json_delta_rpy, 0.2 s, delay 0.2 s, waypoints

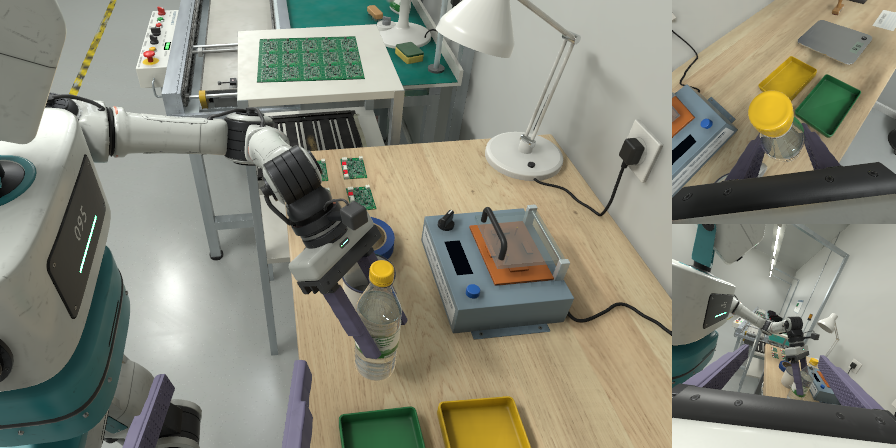R 330 -239 1186, 19 98 -7, 96 -16 24, 128. L 519 -67 1004, 43 -40 -81, -69 -73 0, 59. Camera 392 -528 1648, 9 73 -68, 99 -12 0

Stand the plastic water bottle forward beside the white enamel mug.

{"right": {"position": {"x": 0.0, "y": -0.1, "z": 0.0}}, "left": {"position": {"x": -1.5, "y": 0.1, "z": -9.4}, "rotation": {"roll": -0.1, "pitch": 0.1, "yaw": 0.1}, "grip": 0.37}}
